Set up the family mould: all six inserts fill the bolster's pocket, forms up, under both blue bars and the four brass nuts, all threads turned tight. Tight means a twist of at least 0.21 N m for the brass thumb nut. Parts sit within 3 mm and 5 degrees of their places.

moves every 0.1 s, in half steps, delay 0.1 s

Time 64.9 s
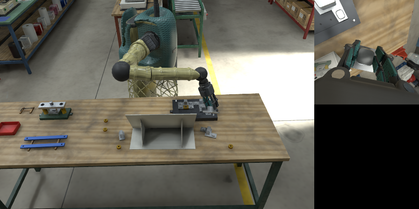C540 R577778570532592479575462446044e444701561

R395512570557440530500
R396514572565444522500
R395520573566448514500
R399528572564454506500
R414548563553462501500
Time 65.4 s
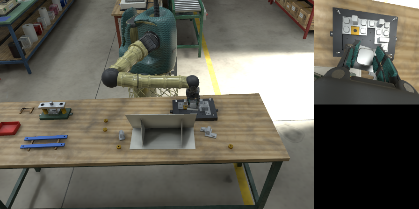C540 R549783589508590542598499483044e426713564

R438564547537472498500
R467570526519484497500
R488562510
R497540502
R500514500500500500500
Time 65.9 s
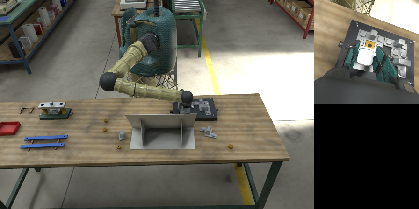C540 R537799597500578563600500500044e421721565

hold
R499496503
hold
hold
hold
R498500501498500501500
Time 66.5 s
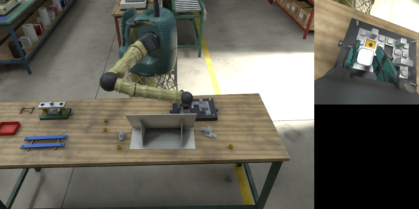C540 R537800597500578563600500500044e421721565

R496504500
R498506501
R500508500
R500510500
R500510500
